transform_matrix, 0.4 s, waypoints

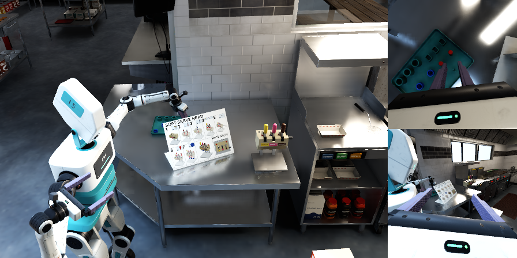R 273 -286 443, 43 90 -7, 87 -43 -23, 128. L 378 769 105, 20 31 -93, 84 -54 0, 34. Base. Camera 887 -1194 1397, -18 81 -56, 98 20 -4
right matrix: 0.234 0.872 0.430 0.273 -0.036 -0.434 0.900 -0.286 0.972 -0.226 -0.070 0.443; gripper: 0.128
left matrix: 0.504 0.841 0.197 0.378 0.781 -0.541 0.313 0.769 0.370 -0.004 -0.929 0.105; gripper: 0.034
base: 0.000 0.000 0.000

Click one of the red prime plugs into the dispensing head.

right matrix: 0.234 0.872 0.430 0.273 -0.037 -0.434 0.900 -0.287 0.972 -0.226 -0.070 0.443
left matrix: 0.499 0.843 0.200 0.379 0.781 -0.538 0.317 0.780 0.375 -0.002 -0.927 0.081
base: 0.001 0.000 -0.001
